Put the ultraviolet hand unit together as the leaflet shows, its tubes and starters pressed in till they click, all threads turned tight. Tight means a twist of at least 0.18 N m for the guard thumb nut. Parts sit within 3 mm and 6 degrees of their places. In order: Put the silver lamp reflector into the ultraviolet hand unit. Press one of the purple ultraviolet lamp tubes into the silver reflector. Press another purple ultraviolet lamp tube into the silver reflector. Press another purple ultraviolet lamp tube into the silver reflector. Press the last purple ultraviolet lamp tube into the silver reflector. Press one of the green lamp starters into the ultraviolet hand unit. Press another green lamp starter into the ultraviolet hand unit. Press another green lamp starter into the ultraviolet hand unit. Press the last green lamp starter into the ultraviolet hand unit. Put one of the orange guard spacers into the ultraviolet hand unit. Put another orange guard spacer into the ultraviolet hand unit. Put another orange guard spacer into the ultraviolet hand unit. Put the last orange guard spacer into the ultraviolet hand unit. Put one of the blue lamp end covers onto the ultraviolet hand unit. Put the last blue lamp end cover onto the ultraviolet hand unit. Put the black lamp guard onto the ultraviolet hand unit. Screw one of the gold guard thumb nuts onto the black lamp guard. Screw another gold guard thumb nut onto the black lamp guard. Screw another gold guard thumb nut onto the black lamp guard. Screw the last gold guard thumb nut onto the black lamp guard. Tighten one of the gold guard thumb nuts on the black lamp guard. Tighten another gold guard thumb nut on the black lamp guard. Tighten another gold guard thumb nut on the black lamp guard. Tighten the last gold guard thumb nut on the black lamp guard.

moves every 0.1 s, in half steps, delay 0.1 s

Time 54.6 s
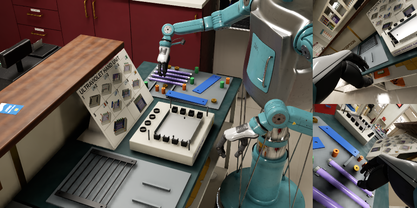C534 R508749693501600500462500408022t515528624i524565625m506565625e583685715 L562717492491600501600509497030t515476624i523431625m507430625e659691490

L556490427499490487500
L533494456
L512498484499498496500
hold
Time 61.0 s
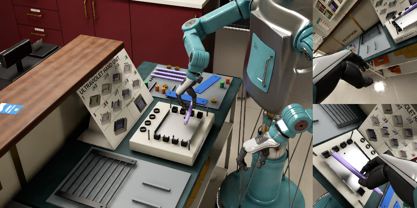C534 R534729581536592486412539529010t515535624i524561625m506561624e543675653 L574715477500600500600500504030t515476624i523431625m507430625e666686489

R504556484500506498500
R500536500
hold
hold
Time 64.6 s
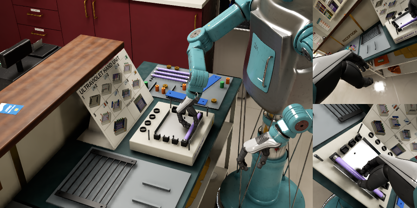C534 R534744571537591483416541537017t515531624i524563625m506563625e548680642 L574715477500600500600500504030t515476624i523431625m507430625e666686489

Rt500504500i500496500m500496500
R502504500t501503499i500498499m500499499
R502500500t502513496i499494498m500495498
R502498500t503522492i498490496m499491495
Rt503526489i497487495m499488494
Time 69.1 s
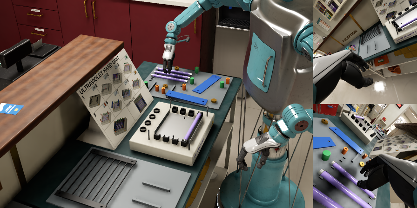C534 R515749701500600500462500408022t515528625i524565626m506565625e576656725 L574715477500600500600500504030t515476624i523431625m507430625e666686489

R500526500
R498550500
R499556498
R500546500
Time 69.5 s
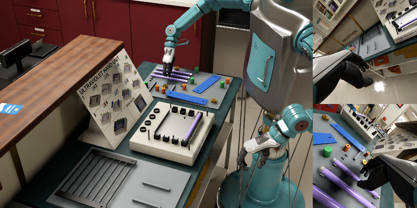C534 R515755701500600500462500408022t515528625i524565626m506565625e574660724 L574715477500600500600500504030t515476624i523431625m507430625e666686489

R502528500
Rt501505500i500496500m501497500
Rt501507500i500494500m501495500
hold
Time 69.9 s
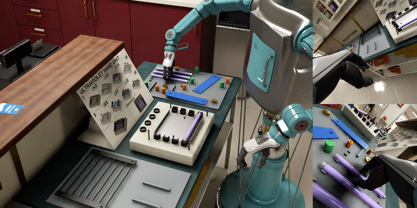C534 R515760701500600500462500408018t515530625i524563626m506564625e573664721 L574715477500600500600500504030t515476624i523431625m507430625e666686489

Rt500504499i500498500m500499500
Rt500508497i499496498m499497498
Rt501513496i499494498m499495498
R500496500t501510497m500496498
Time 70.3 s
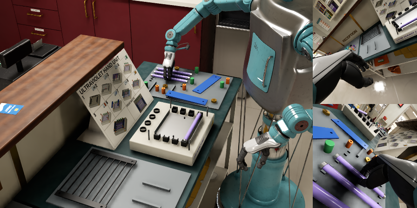C534 R515760701500600500462500408012t515534624i524560625m506561625e573664721 L574715477500600500600500504030t515476624i523431625m507430625e666686489

R500480500t501513496i499493498m500495498
R500458500
R500428500t501512496
R501400496500502502500
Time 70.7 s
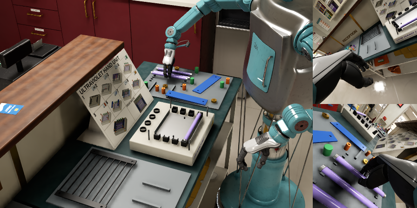C534 R515754701500600500462500408011t515535624i524560626m507561625e574661723 L574715477500600500600500504030t515476624i523431625m507430625e666686489

R502384482500506500500t501511497i499494498
R502386464500512498500
R505418433500524498500t501510497
R506454405500536498500m500496498
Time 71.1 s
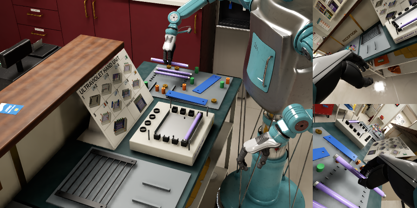C534 R515731696500600501456501410011t515534624i524560625m507561625e582649730 L574715477500600500600500504030t515476624i523431625m507430625e666686489

R508480395499538496500t501509497i499495498
R507492399499536496500
R506498405499534498500
R507500403499534498500t502512496i499494498
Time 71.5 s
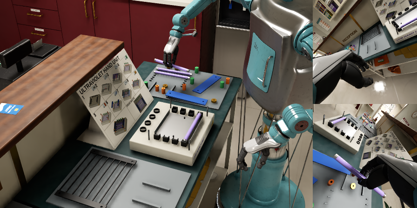C534 R517728675502600502434503425011t515534624i524560625m507561624e584647730 L574715477500600500600500504030t515476624i523431625m507430625e666686489

R509500401500536498500t502514495i499493498m499495498
R508500397500538498500m499494498
R506500386500542498500
R505500374500548498500
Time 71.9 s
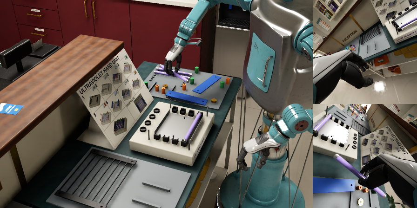C534 R519728654505600501417504444010t515535624i524560625m506561625e576652726 L574715477500600500600500504030t515476624i523431625m507430625e666686489

R507498368500550498500i498492497
R507498366500550498500
R509500368500550498500
R510500369500550498500
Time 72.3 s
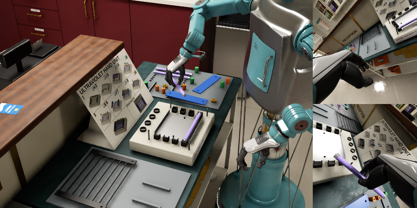C534 R521727627506600500403506476010t515535624i523560625m506560625e559668708 L574715477500600500600500504030t515476624i523431625m507430625e666686489

R511500367500548498500e440550338
R511500365503548497500e454534329
R511500365503548497500e476526324
R511502367500546498500e497522329
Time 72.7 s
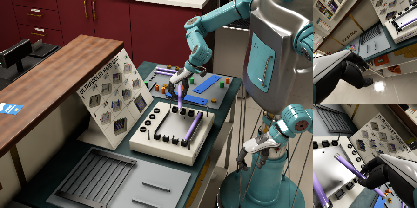C534 R523728599509600498401509511010t515535624i523560625m506560625e547679675 L574715477500600500600500504030t515476624i523431625m507430625e666686489

R511514377500542498500e516516346
R510530398500536498500e528512371
R506550440500522500500e528514424
R503558478
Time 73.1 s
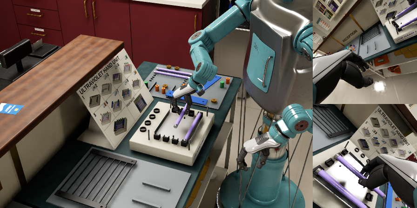C534 R525732576510599496408510539010t515535624i523560625m506560625e549683643 L574715477500600500600500504030t515476624i523431625m507430625e666686489

R500542498
hold
hold
hold
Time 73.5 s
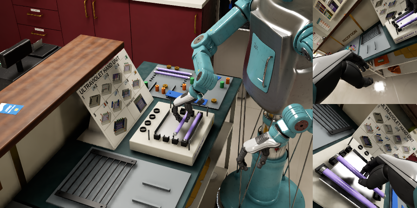C534 R526739574509600496409510540010t515535624i523560625m506560625e552685639 L574715477500600500600500504030t515476624i523431625m507430625e666686489

R500500502
hold
hold
R500502500
R500514500500500498500t501515495m500494497
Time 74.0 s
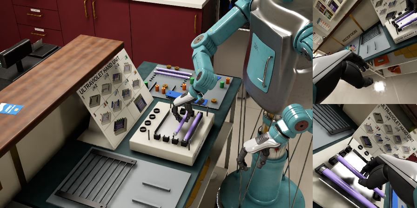C534 R526739575509600496409510540010t515535624i523560625m506560625e552685639 L574715477500600500600500504030t515476624i523431625m507430625e666686489

R501526502i499492497m500493497
R502528500
R500524500500498500500t501512496i499494498m500495498
R500514500t500504499i500498499m500498499
